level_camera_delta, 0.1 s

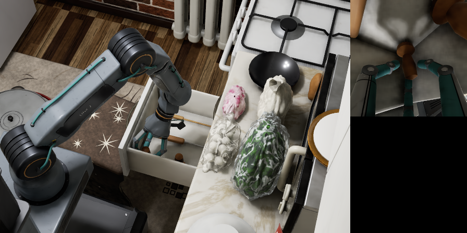R -113 1619 914, -41 84 -36, -6 -42 -91, 45, tips 0 -30 146, 26 15 147, -26 15 147. Camera 1703, -1 84 54, 100 1 0

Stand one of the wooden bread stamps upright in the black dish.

R499506497500500500501t500500500i500500500m500500500
